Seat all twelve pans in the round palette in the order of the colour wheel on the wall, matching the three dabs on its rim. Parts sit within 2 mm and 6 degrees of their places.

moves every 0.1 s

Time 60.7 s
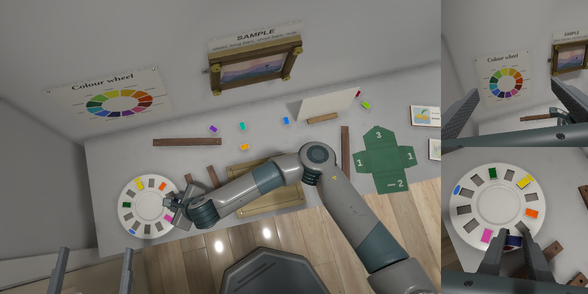C576 R459784274456588517536500593029e569729297 L437685243502521598600494499128e485603192

R442504451500482501500
R444506451500482501500
R451510453500483501500
R460513459500483501500
R474516470500485501500
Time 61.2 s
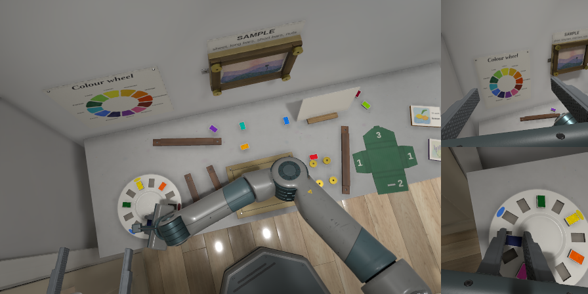C576 R438788256453588506513500599029e550729286 L436685243502521598600494499128e485603192

R486516482500488501500
R495512491500492501500
hold
hold
hold
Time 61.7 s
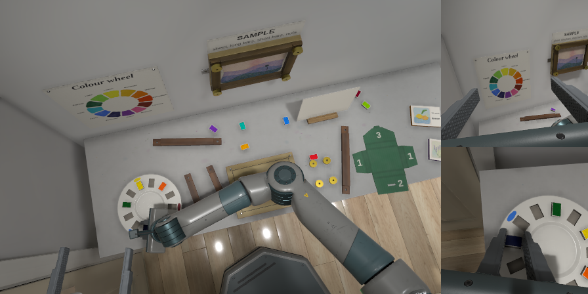C576 R436792252452588502504500600029e547731283 L437685243502521598600494499128e485603192

hold
hold
hold
R502499501
R503499501
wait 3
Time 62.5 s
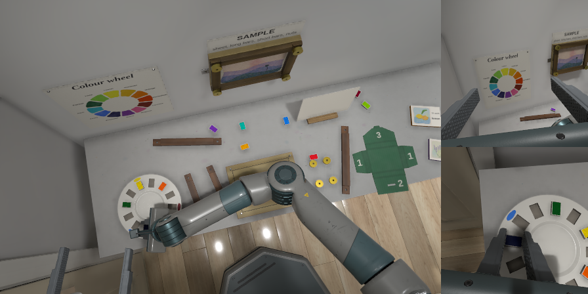C576 R436792253452588502504500600029e548731283 L437685243502521598600494499128e485603192

hold
R502501499
R502504499
R502506499
R501506500
R501506500
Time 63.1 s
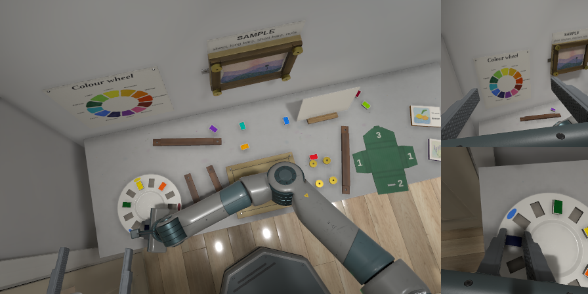C576 R436794253452588502504500600029e548732283 L437685243502521598600494499128e485603192

R501505500
hold
hold
hold
R501499500500500500510
R501499500500500500507
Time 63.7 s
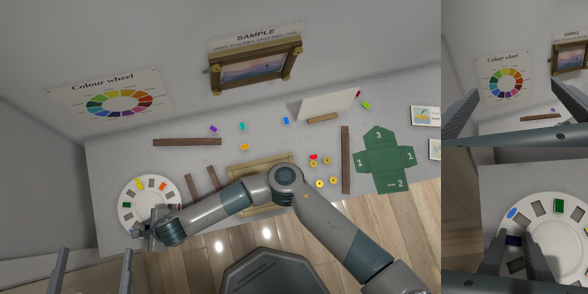C576 R436795253452588502504500600029e548733282 L437685243502521598600494499128e485603192

hold
hold
R502497499
R503490499
R508483500
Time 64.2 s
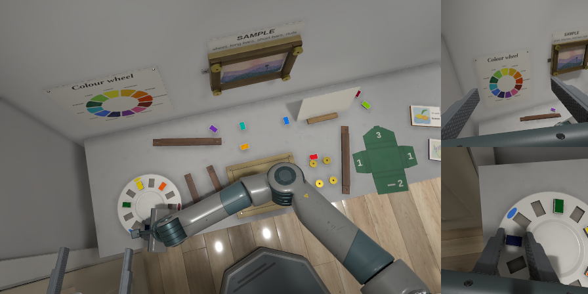C576 R437794253452588502504500600036e548733283 L437685243502521598600494499128e485603192

R523477504500502500500
R540476508500504500497
R556479514500506500500
R566484520500506500500
R571488524500507500500e559497533
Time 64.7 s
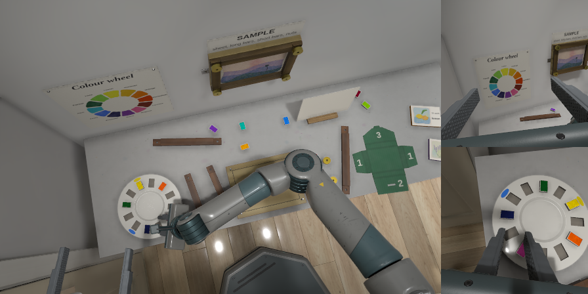C576 R454786257452588505510500600033e560730291 L437684243502521598600494499128e485603192

R572491526500507500500
R572493528500507500500
R572495529500506500500
R572496530500506500500
R571497531500507500500e573495517
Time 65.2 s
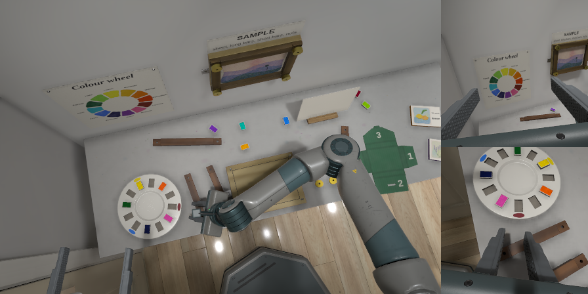C576 R482784269452587509519500598033e586730302 L437684243502521598600494499128e485603192

R571498532500507500500e574493513
R570498533500507500500e576490510
R570498533500507500500
R569497533500507500500
R569498534500507499500
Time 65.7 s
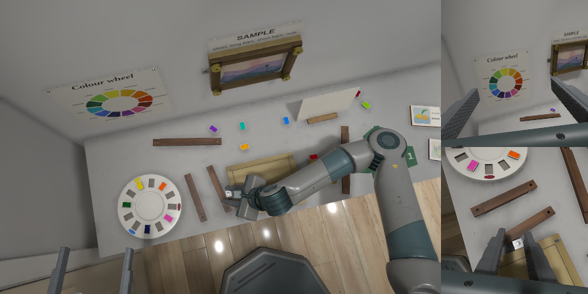C576 R509783282452587514528500596033e616727306 L437684243502521598600494499128e485603192

R568498535500506499500e578484493
R567499535500506500500e579480489
R567499536500506500500
R567499536500507500500
R567499537500507500500
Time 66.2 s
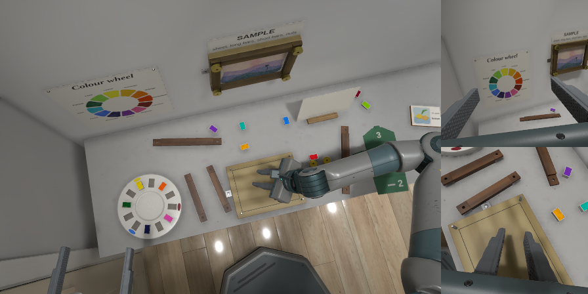C576 R536783296454587518536500593033e647720301 L437684243502521598600494499128e485603192

R567498537500507500500
R566499538501507500500
R566499538501507500500e559473469
R565499538501507500500e554472468
R565499539500507500500
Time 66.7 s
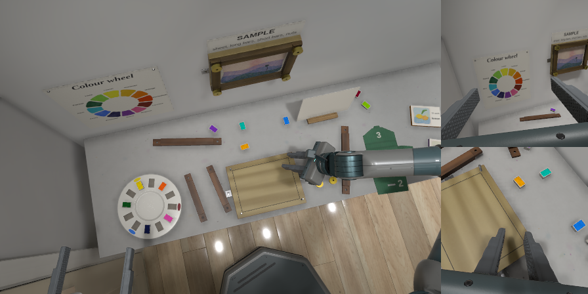C576 R562783312455586522545500589033e673710289 L437684243502521598600495499128e485603193

R565499540500507500500
R565500540500507500500
R564500541501507500500
R564499541501507500500
R564499542501507500500
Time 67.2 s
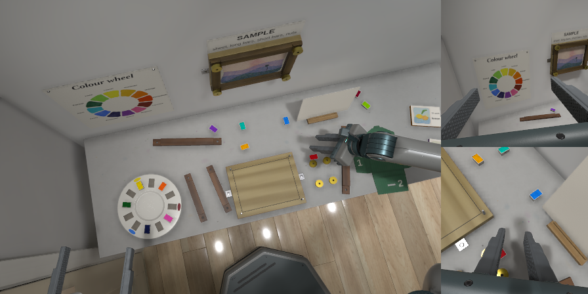C576 R587784328457586526553500585033e689702276 L437684243502521598600495499128e485603193

R563500542501507500500
R563501543501507500500
R562501544501507500500
R562501545501507500500
R561502545501507500500
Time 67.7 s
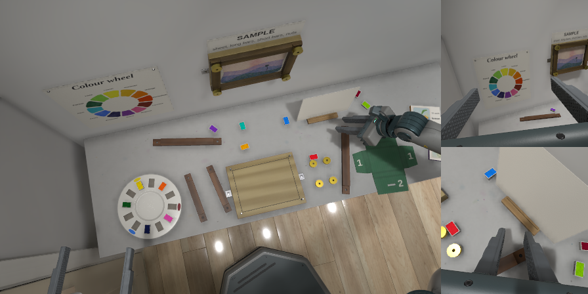C576 R612785346459586531560500580033e695696269 L437684243502521598600495499128e485603193

R561503546501507500500
R559504547501507500500
R557506547501507500500
R550509543501507500500
R542513538501507500500
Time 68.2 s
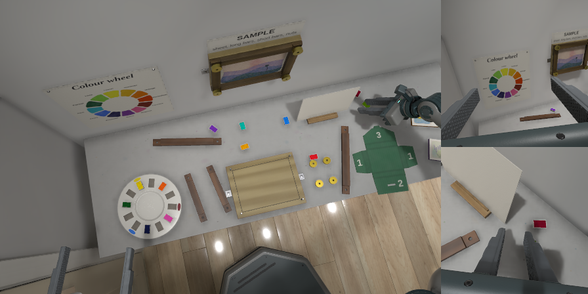C576 R634788364462586534567501574033e695697269 L437684243502521598600495499128e484603193

R529515527501506500500
R517516517501505500500
R508512507
hold
hold
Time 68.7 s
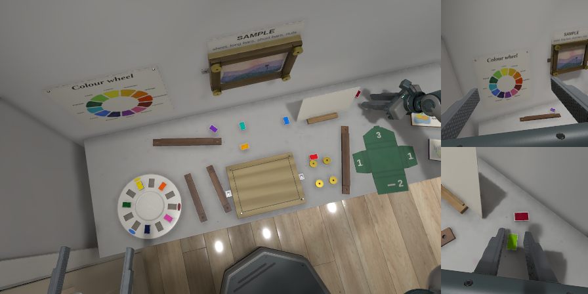C576 R640793370463585537571500570033e693700272 L437684243502521598600494499128e484603193

hold
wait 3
R497498498
hold
hold
hold
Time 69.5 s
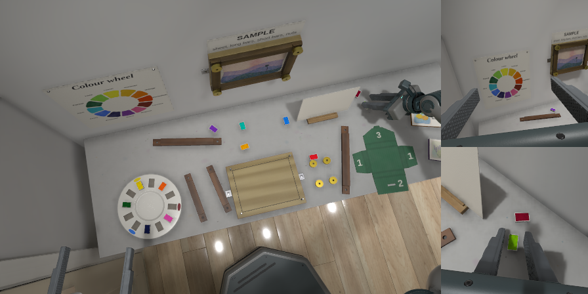C576 R639793370463585537571500570033e692700272 L437684243502521598600495499128e484603193

hold
R499504499500499500500
R499509499
R499513499
R500512498500499500500
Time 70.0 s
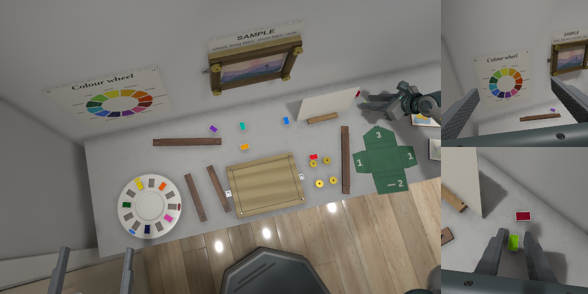C576 R639796370463585537570500571033e692701273 L437684243502521598600495499128e484603193

R500510498
R500506498
hold
R500500499
hold
R500499499500500500480
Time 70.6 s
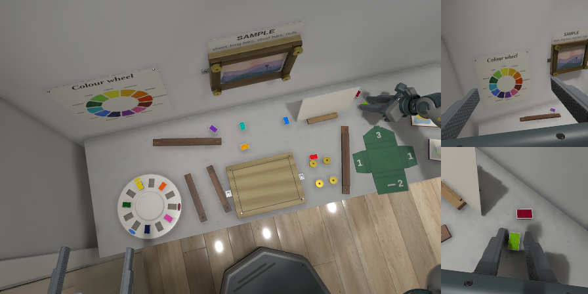C576 R639798370463585536570500571033e691702273 L437684243502521598600495499128e484603193

hold
hold
hold
R499494498
R499486497
R493477490
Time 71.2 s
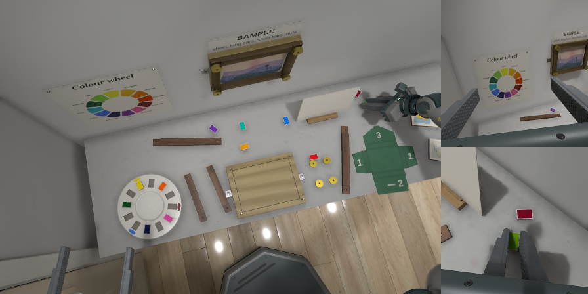C576 R639797369463585536570501571018e691702273 L437684243502521598600495499128e484603193

R483470479500499500500
R469470467500498500500
R458475458
R449480454500498500500
R444485453500498500500
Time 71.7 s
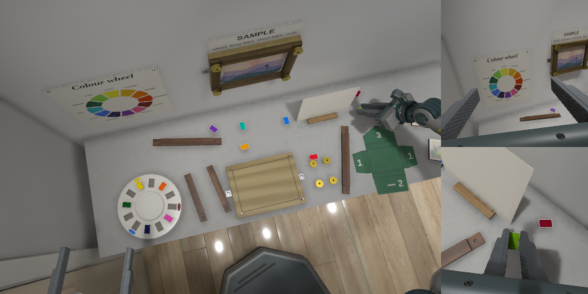C576 R628788358463585536569500572018e696696268 L437684243502521598600494499128e484603193

R440489454
R439491456500498501500
R437493457500498501500
R436494458500498501500
R435495459500498500500e482514522
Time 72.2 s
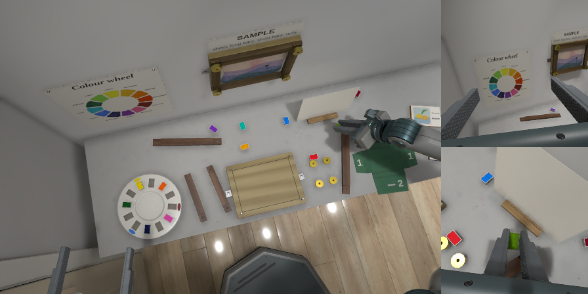C576 R604785341462585535567500574018e694698270 L437684243502521598600495499128e485603193

R435494461500498500500e477515526
R435494463500498500500
R434495463500498500500
R434496464500498501500
R433497465500498501500
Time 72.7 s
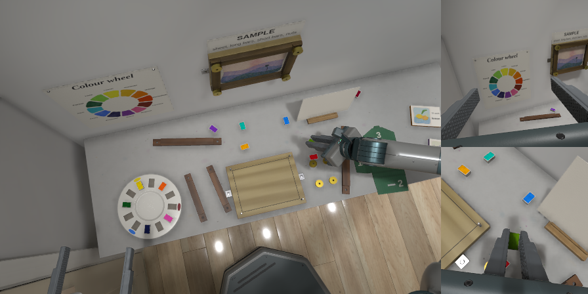C576 R578783327461586534565500576018e684705281 L437684243502521598600495499128e485603193

R433497466500498501500
R432497466500498500500e444525537
R432497467500498500500
R432497468500498500500
R431497469500498500500
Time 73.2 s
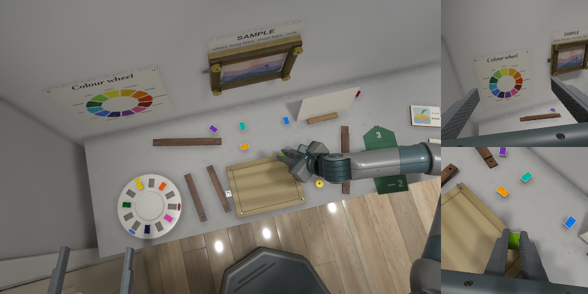C576 R552783314460585533563500577018e663715295 L437684243502521598600495499128e485603193

R431497470500498500500e427523528
R430498470500498500500e424520525
R430499471
R430499472501498500500
R430498473501498501500
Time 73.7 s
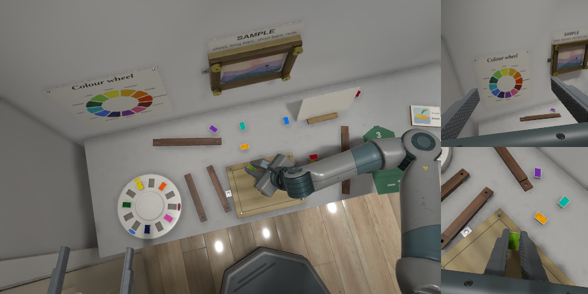C576 R524783303459586532561500579018e633723304 L437684243502521598600495499128e485603193

R429498474e421514506
R429499475500498501500e421510502
R429499476500498500500
R429499477500498500500
R429499478500498500500
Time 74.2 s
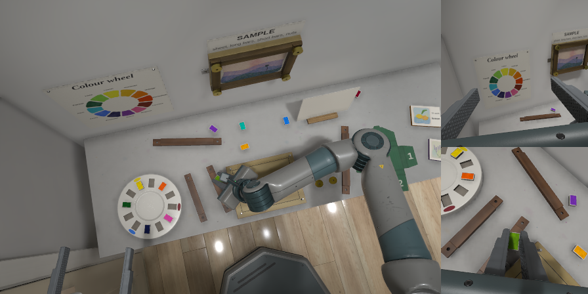C576 R496783294458586531559500580018e603728305 L437684243502521598600494499128e485603192

R428499479
R428500480500498501500e429502483
R428500481501498501500e430499480
R428501483501498501500
R428501484501498501500
